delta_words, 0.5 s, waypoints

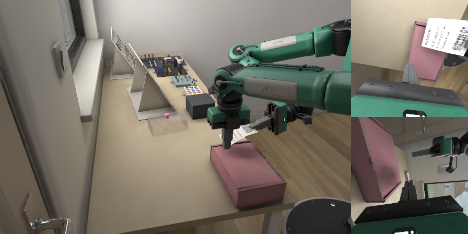R 251 478 788, -92 17 -36, -17 -98 -5, 0. L 141 466 673, 1 100 0, 98 0 22, 0. Base. Camera 625, -1 48 88, 100 3 0

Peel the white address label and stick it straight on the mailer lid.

R right 10 down 44 near 57 tipaway 0 close 1 L right 17 down 28 away 25 B500500500
